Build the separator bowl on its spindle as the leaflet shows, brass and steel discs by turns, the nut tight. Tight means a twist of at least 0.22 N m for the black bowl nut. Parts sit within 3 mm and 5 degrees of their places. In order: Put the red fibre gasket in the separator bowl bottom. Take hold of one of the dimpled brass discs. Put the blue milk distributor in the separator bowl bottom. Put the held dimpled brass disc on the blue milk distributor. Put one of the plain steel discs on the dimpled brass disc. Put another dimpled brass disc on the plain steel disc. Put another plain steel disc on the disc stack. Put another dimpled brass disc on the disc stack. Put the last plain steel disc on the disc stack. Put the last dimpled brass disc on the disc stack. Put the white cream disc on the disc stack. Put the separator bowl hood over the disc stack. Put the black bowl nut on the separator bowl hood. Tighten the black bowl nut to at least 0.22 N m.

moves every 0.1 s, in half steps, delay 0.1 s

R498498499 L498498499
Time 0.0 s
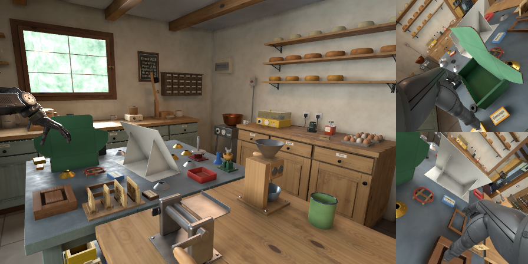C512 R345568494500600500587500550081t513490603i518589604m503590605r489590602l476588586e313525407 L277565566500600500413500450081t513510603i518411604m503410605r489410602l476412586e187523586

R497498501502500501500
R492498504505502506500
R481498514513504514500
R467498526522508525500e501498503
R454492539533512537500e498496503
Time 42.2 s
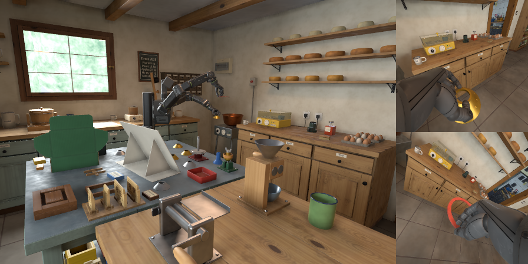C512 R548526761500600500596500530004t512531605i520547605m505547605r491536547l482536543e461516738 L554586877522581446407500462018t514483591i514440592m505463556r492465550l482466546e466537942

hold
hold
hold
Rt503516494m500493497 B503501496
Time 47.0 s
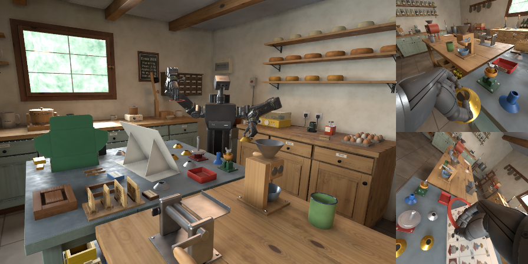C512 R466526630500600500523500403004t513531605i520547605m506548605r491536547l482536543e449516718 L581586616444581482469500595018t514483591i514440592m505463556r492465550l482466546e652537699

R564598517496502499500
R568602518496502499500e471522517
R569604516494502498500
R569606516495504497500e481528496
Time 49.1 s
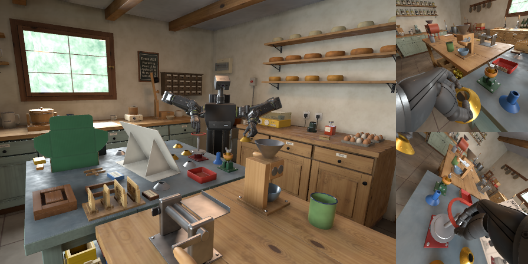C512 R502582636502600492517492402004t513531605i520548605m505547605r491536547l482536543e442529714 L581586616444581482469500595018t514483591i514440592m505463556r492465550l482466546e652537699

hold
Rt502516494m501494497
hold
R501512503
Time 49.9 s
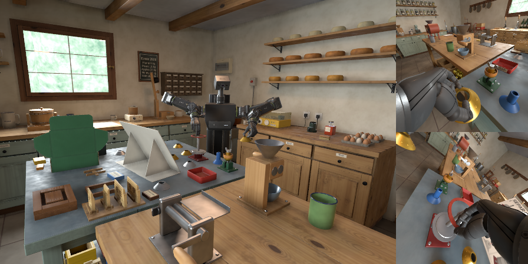C512 R502588636501600493517492402004t514531605i520548605m506547605r491536547l482536543e442532712 L581586616444581481469500595018t514483591i514440592m505463556r492465550l482466546e652537699

R501582498e501540477
R502572497e506532477
R502554494e509524480
R502540494
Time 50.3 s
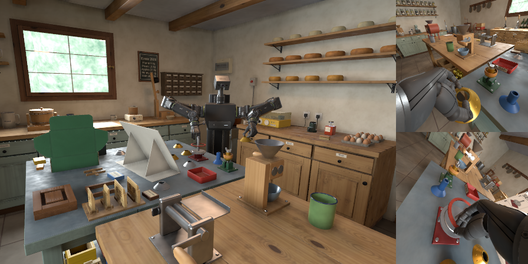C512 R502603635501600492517492402004t514531605i520548605m506547605r491536547l482536543e442540708 L581586616444581481469500595018t514483591i514440592m505463556r492465550l482466546e652537699

R501528496t501516494m499493497
R500518500
hold
R501502503
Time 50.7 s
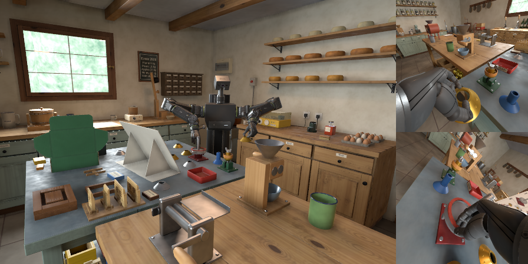C512 R502609634501600492517492402004t513531605i520548605m506547605r491536547l482536543e442542706 L581586616444581482469500595018t514483591i514440592m505463556r492465550l482466546e652537699

hold
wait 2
Rt501508497i499496498m500496498
Rt501500500i500499500m500499500
Rt500499500i500501500m500501500
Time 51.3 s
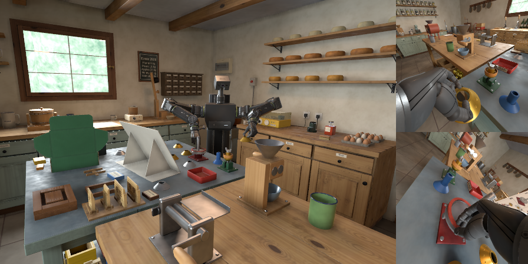C512 R502610634501600492517492402004t513531605i520548605m505548605r491536547l482536543e442543706 L581586616444581482469500595018t514483591i514440592m505463556r492465550l482466546e652537699

Rt500499500i500502500m500502500
Rt500499500i500502500m500503500
Rt500498500i500503500m500503500
Rt500497500i500503500m500503500
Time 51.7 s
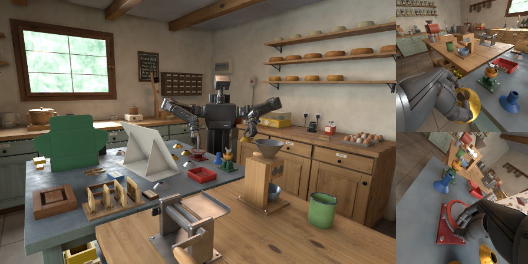C512 R502610634501600492517492402008t513529605i520550606m506550605r491536547l482536543e442543706 L581586616444581482469500595018t514483591i514440592m505463556r492465550l482466546e652537699

Ri500502500
hold
Rm500503500
R499494504
R499486512
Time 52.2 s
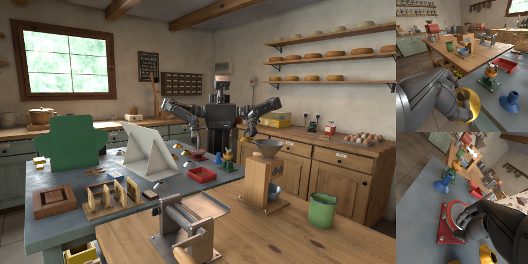C512 R502610634501600492517492402013t513526605i520552606m506551605r491536547l482536543e442543706 L581586616444581481469500595018t514483591i514440592m505463556r492465550l482466546e652537699

R499466516m500503501
R499440516m500500501r500499501l500499501
R497416515i500499500m500499500r500499504l500500502
R498404513m500498500r500499503l500499503e497456525
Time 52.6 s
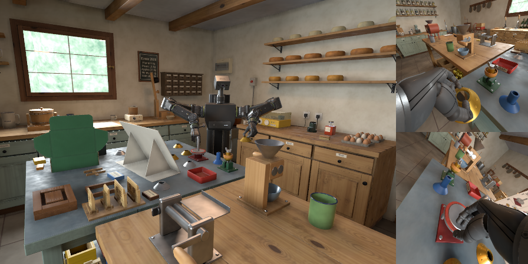C512 R502605636501600492517492402015t513526605i520552606m505554606r491536547l481535543e441541708 L581586616444581482469500595018t514483591i514440592m505463556r492465550l482466546e652537699

R499402512r500498504l501498505
R499404512m500499500r500499504
R499422509t500501500r500500504l500500502
R498452506l500500501
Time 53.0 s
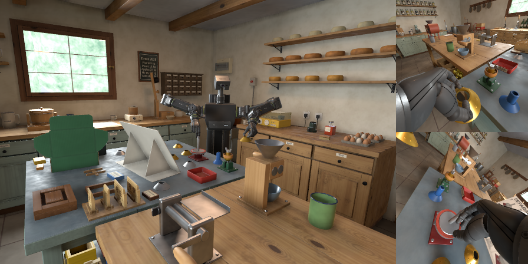C512 R502588638501600492517492402013t513526605i520552606m505552606r491533552l482533548e440534713 L581586616444581482469500595018t514483591i514440592m505463556r492465550l482466546e652537699

R499480504r500500502l500500501
Rl501499502
hold
hold
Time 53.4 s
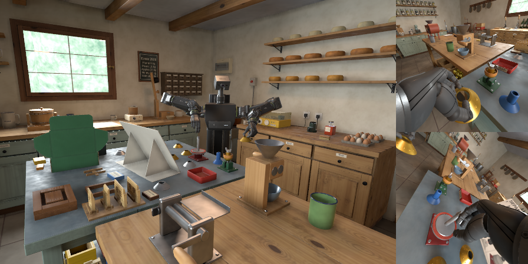C512 R502582638501600492517492402012t513527605i520552606m505552606r491534556l482533550e440532715 L581586616444581482469500595018t514483591i514440592m505463556r492465550l482466546e652537699

hold
R530486470t499499500i500501500m500501500
R562476438503500499500t499493500i500507500m500507500
R587486416504500501500t500488500i500512500m500512500e597476416
R592510413504500501500e605490415
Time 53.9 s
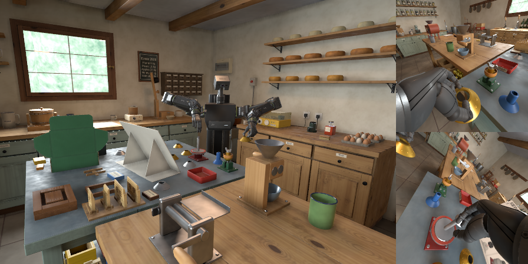C512 R506580634501600493517493402016t513525605i520553606m505554606r491534556l482533550e445530710 L581586616445581481469500595018t514483591i514440592m505463556r492465550l482466546e652537699

R587538416504500501500e603510418
R581556422t500497499e599530423
R575568426502500501500e598542429
R574572427502500501500e601552434
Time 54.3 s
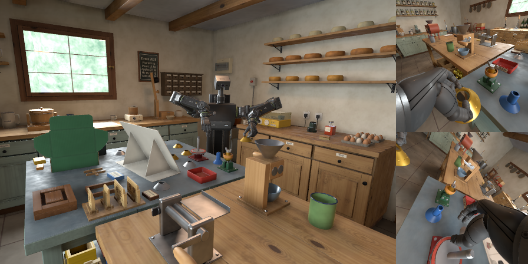C512 R521585619500600497517497401036t513515605i520563606m505564606r491534556l482533550e462530695 L582586616444581481469500595018t514483591i514440592m505463556r492465550l482466546e652537699

R574574427503500499500
R572570431503500499500
R552550453
hold
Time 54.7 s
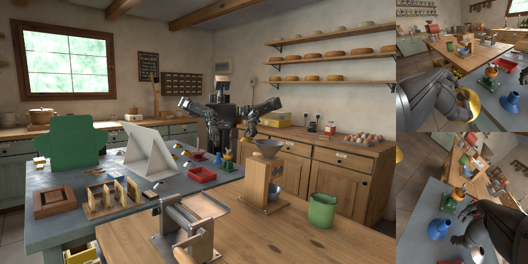C512 R534597605500600500517500401037t513515604i520564606m505564606r491534556l482533550e480540684 L582586616444581481469500595018t514483591i514440592m505463556r492465550l482466546e652537699

hold
hold
hold
R497526501
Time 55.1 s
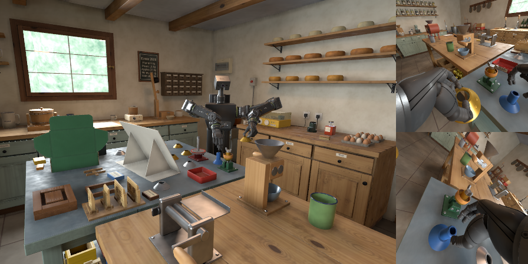C512 R537601602500600500517500401037t513515604i520564606m505564606r491534556l482533550e485543683 L582586616444581481469500595018t514483591i514440592m505463556r492465550l482466546e652537699

R498550499
R497558501
R499546502
R498524503
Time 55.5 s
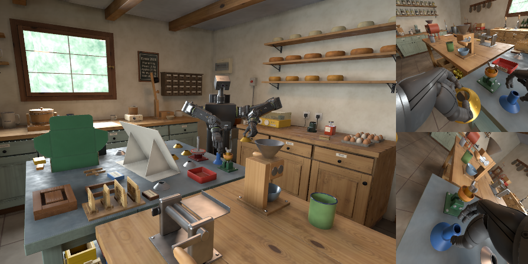C512 R537607602500600500517500401037t513515604i520564606m505564606r491534556l482533550e485547682 L582586616444581482469500595018t514483591i514440592m505463556r492465550l482466546e652537699

R499510504
hold
hold
hold
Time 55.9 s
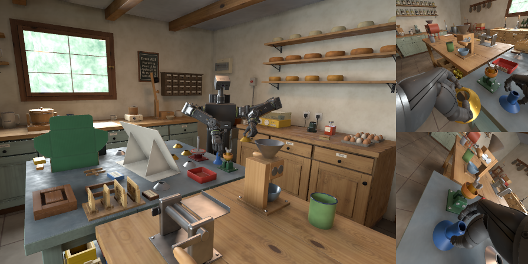C512 R537611602500600500517500401037t513515604i520564606m505564606r491534556l482533550e485549681 L582586616444581481469500595018t514483591i514440592m505463556r492465550l482466546e652537699

Rt500503500i500496499m500496499
Rt500505500i500494499m500494499
Rt500505500i500495500
Rt500504500i500496500m500496500
Rt500504500i500496500m500496500
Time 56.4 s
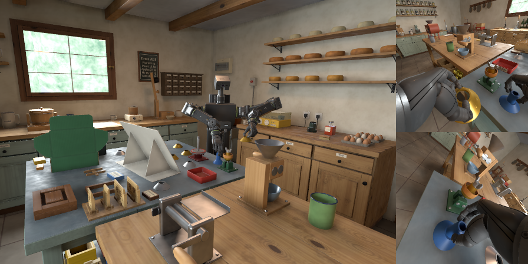C512 R537611602500600500517500401027t513519604i520558605m505559605r491534556l482533550e485549681 L582586616444581482469500595018t514483591i514440592m505463556r492465550l482466546e652537699

Ri500495500m500496500
Rt500504500m500496500
Rt500501500i500501500m499500500
Rt500510498i499497499m500497499r500500499l500500499
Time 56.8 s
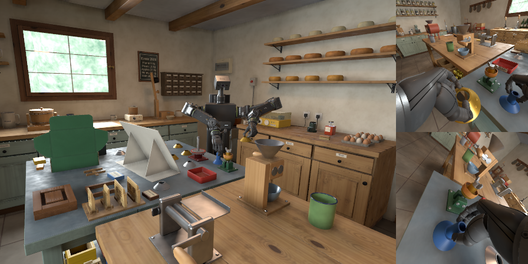C512 R537611602500600500517500401023t513520605i520555605m506556605r491534556l482533550e485549681 L582586616444581482469500595018t514483591i514440592m505463556r492465550l482466546e652537699

Rt501518495i499493498m500493497r500500497l500500498
R498494503t502522493i498490497m500490496
R496468502m499489496l501500498e499484504
R492438504t502521493i498489497m499487495r500500498l501501498e494468508
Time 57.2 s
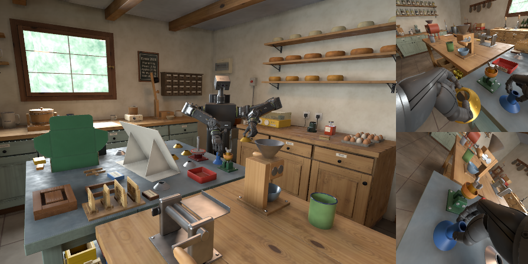C512 R537610602500600500517500401020t513523604i520554605m505556605r492534553l482533548e485549682 L582586616444581482469500595018t514483591i514440592m505463556r492465550l482466546e652537699

R482410512r500500498e484452513
R471394521r500500498l500500498
R456386528m500489496r500500498l500500498
R448382532
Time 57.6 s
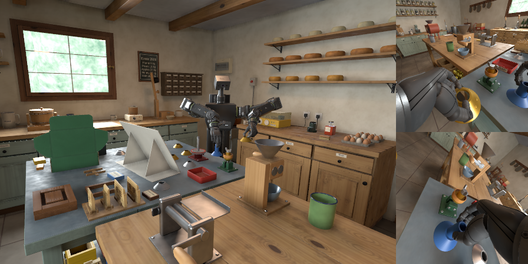C512 R534595604500600499517499401019t513523604i519553605m505555605r492534551l482533546e482541684 L582586616444581482469500595018t514483591i514440592m505463556r492465550l482466546e652537699

R442382535500500500500r500500498l500500498e448444537
R442382535
R441384537
R438390540t501522492r500501499l500501499
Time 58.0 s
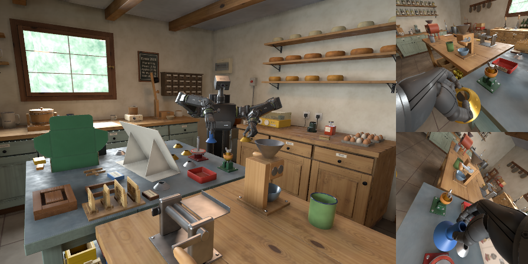C512 R524575610500600499517499401019t513523604i519553605m505555605r492533549l482533544e472531691 L582586616444581482469500595018t514483591i514440592m505463556r492465550l482466546e652537699

R427414547
R415448553e430484549
R416506551e424504547
R426550544t501521493m500488495r500501499l500501499e431520537
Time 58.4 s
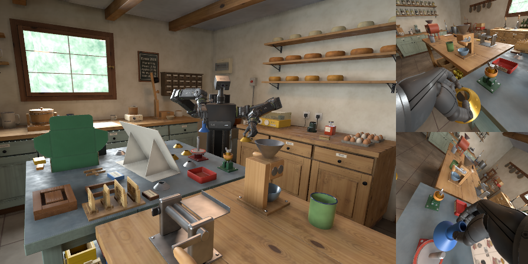C512 R514562616500600499517499401019t513523604i519554605m505555605r492534548l482534543e461525699 L582586616444581482469500595018t514483591i514440592m505463556r492465550l482466546e652537699

R454554529
hold
hold
hold
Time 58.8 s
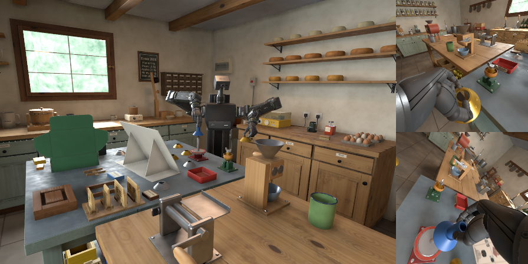C512 R504569622500600499517499401019t513523604i519554605m505555605r492535547l482535542e452528704 L581586616444581482469500595018t514483591i514440592m505463556r492465550l482466546e652537699

hold
R501512506
R502528508
R503546507497500501500
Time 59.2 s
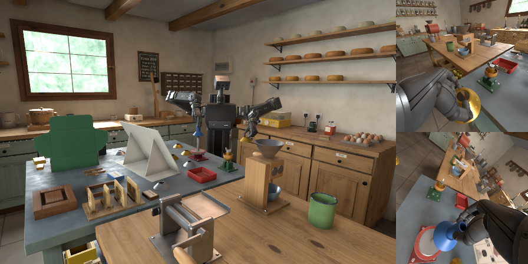C512 R504570622500600499517499401019t513523604i519554605m505555605r492535547l482535542e452528704 L581586616444581482469500595018t514483591i514440592m505463556r492465550l482466546e652537699

R499556504
R501566503
R501572503e498524489
R501576503e499526487
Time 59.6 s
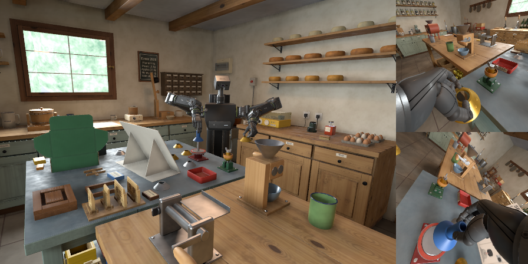C512 R504580623500600498517498401019t513523604i519554605m505555605r492535547l482535542e450532704 L581586616444581482469500595018t514483591i514440592m505463556r492465550l482466546e652537699

R501576503e499526487
R501568503e502524487
R499556504
R499534504t500521493r499501499
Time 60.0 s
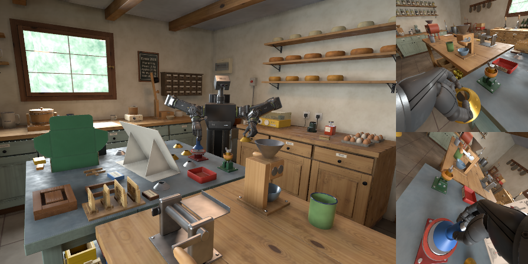C512 R504593623500600498517498401019t513523604i519554605m505555605r492535547l482535542e450536702 L581586616444581482469500595018t514483591i514440592m505463556r492465550l482466546e652537699

hold
R501502503
hold
hold
Rt500511497i500495498m500493497
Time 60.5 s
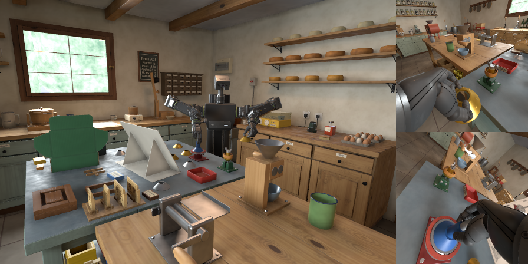C512 R504597623500600498517498401019t512523604i519553605m505556605r491536547l482535542e450537701 L581586616444581482469500595018t514483591i514440592m505463556r492465550l482466546e652537699

Rt501500500i500501500m500499500
Rt500499500m500501500
Rt500499500i499502500m500502500
Rt500498500i500502500m500502500
Rt500498500i500503500m500502500
Rt500493500i500509500m500507500r500499503l500499503
Rt501494500i500507500m500506500
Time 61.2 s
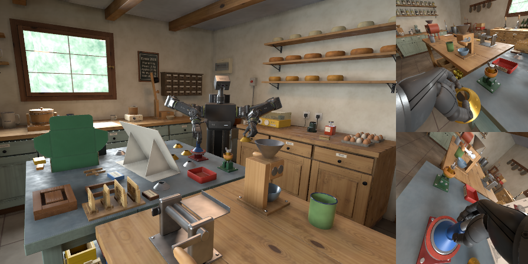C512 R504597623500600498517498401026t512520604i520558605m505559606r491536547l482535542e450537701 L581586616444581482469500595018t514483591i514440592m505463556r492465550l482466546e652537699

Rr500499506l501498505
Rm500501500r500499504l501499502
Rr500500503
Rr500500502l500500501
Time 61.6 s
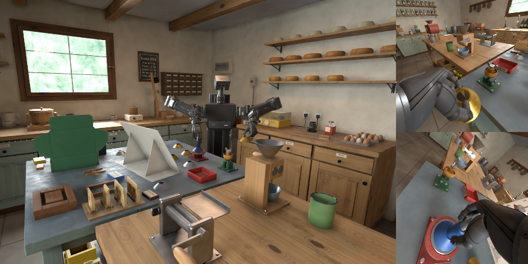C512 R504597623500600498517498401037t513514604i520564605m505565606r491534553l482533547e450537701 L581586616444581482469500595018t514483591i514440592m505463556r492465550l482466546e652537699

R499474502 L479484502500506500500
R499430502r500500502 L442460506500516500500
R489394502499506497500l500500501 L407442509500526500500
R471380507496518495500l500500501e491458530 L386438511500530500500e438468467
R440402512491532492500r500499501l501500501e475468543 L375446509500532500500e428474463
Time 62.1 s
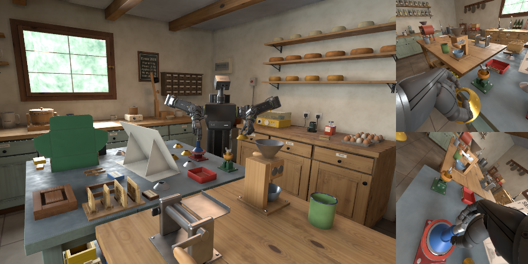C512 R504587623500600498516498401038t513514604i520564605m505565606r491534555l482533548e449535703 L573581616443581486476500597018t514483591i514440592m505463556r492465550l482466546e648534697

R405440515488542489500l501500501e453490555 L371456508499532502500t499497499i501504499r500500501e422482458
R379476516487546486500e439512560 L368468509499532502500i501505499r499500500e417494458
R365494519487548486500l500500501e436526565 L367482510499532502500t499496498m500499499r500500499l500499499
R364500521487548486500e441532564 L366494512500532500500i501506498m500499498
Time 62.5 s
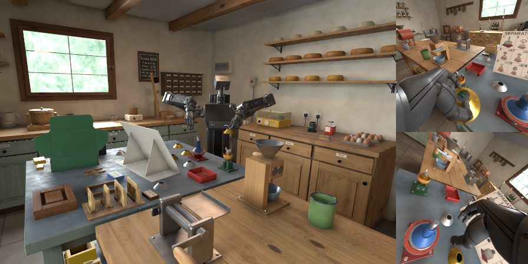C512 R493575624504600492497493400038t513514604i520564605m505565606r491534556l482533549e442532712 L554573618442581496493500600018t513482591i514440592m505463556r492465550l482466546e635530690

R366500522487548486500e447534563 L367500510499530502500t500495498r500499498l500499498
R367500520487548486500e454534560 L368508511499530502500m500500498
R367500520487548486500 L372518509499530502500r500499498
R367500520486548488500 L375528509499530502500
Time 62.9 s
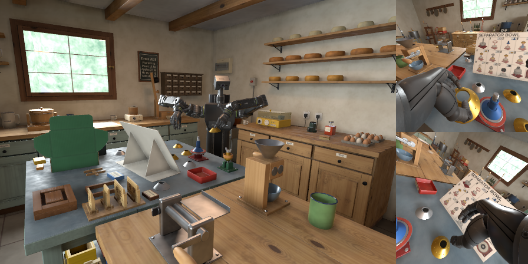C512 R466574628510598481464486408038t513514604i520564605m505565606r491534556l482533550e432537724 L527573620442581509515499599018t513482591i514440592m505462554r492464548l482465544e618533683

R365500519486548488500 L378538508499530502500
R367500520486548488500 L402536508499524502500
R367500520487548486500 L445522506
R369504521489548488500e487520530 L481508504
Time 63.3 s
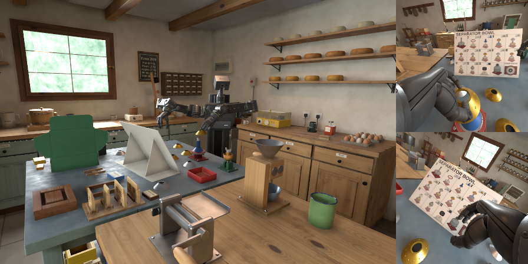C512 R442575631511595470438483424038t513514604i520564605m505565606r491533556l482533550e426545734 L505578622445581520533499594018t513482591i514440592m505463553r492464547l482465543e601543678

R372508521488548489500 Lt501496499m500500499l500500499
R373512519488548489500 L503500502t500498499i500504498m500500501r500501501l501500500
R371518518486548488500 Lm500500502r500501502l501500501
R374526517486548488500 Lt500498499m500500503l501501502
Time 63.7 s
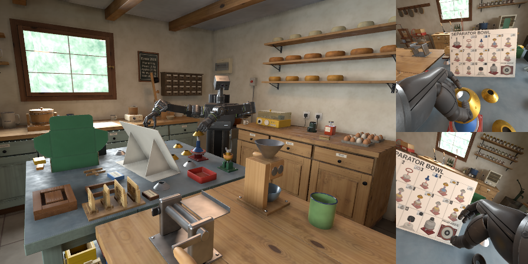C512 R419576634509591460417484446038t513514604i520564605m505565606r491533556l482533550e423549739 L503579622445581520534500594018t513482591i514440592m505463553r492464547l482465543e598545678

R375530519486548488500 Lr500501502l500501502
R381536518488546489500
R384542517488546489500
R385546515488546489500
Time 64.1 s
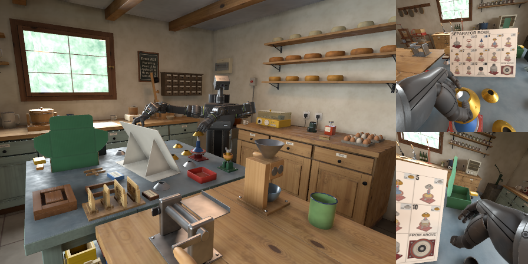C512 R396581636504587451404489473038t513514604i520564605m505565606r491533556l482533550e423552741 L503579622445581520534500594018t513482591i514440592m505463556r492465550l482466545e598545678

R387550517488546489500
R389552516488546489500
R392554516488546489500
R413544513488538492500
